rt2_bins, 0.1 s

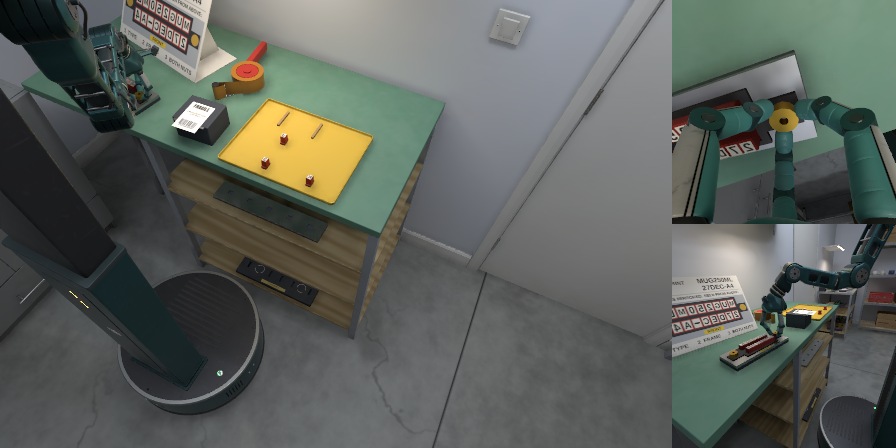R 425 310 942, 0 1 -100, -84 -54 0, 23, tips 0 -20 152, 17 10 152, -17 10 152. Base. Camera -304 -685 1836, 53 21 -82, 43 -90 5

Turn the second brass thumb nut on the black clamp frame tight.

0 128 128 128 128 128 128 243 128 128 128 127 127 127 129 127 127 128 128 128
